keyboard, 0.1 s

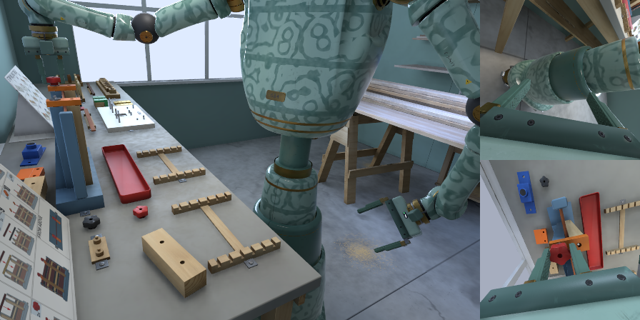R -568 155 935, -1 100 1, 87 0 49, 36. L 410 519 727, -75 62 24, -23 -58 78, 110. Base. Camera 1258, 2 39 92, 100 -4 0

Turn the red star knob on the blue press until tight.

R> z15
